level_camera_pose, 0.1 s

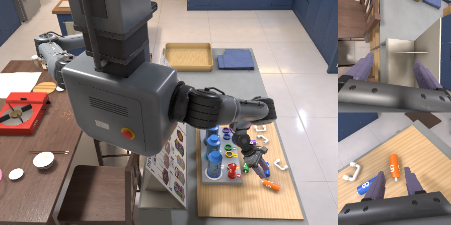R 430 1202 945, 57 75 -34, -49 -3 -87, 46. L -190 915 1468, 42 83 38, 91 -36 -21, 94. Base. Camera 1304, -2 65 76, 100 2 0
R608801486557575466451497413046 L453729617542583538591464479094 B500500500

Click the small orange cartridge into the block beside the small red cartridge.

R609805485561570464450500413046
